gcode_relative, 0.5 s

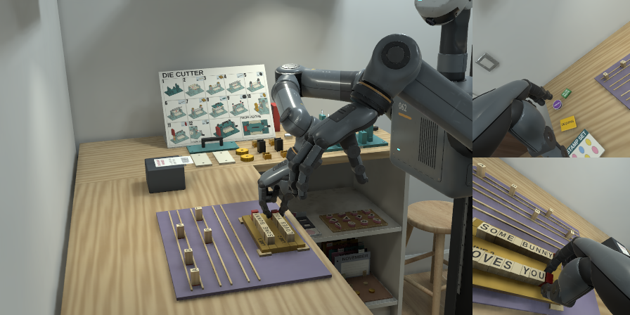R 448 -122 862, 1 0 -100, 94 -34 0, 4, tips 17 31 123, 25 60 125, 6 44 72, -13 40 65. L 504 338 1111, 0 0 -100, -100 0 0, 96, tips 17 13 122, 29 -106 123, 6 -107 125, -18 -107 121. Camera 875 1169 1449, -24 -92 -31, -96 26 -4

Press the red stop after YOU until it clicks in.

T1 G91 G1 X0.2 Y0.3 Z5.7 A0.0 B0.0 C0.0 S0.0
T1 M100 (ring) 0.0 0.0 -1.5
T2 G91 G1 X-0.5 Y-0.8 Z-0.2
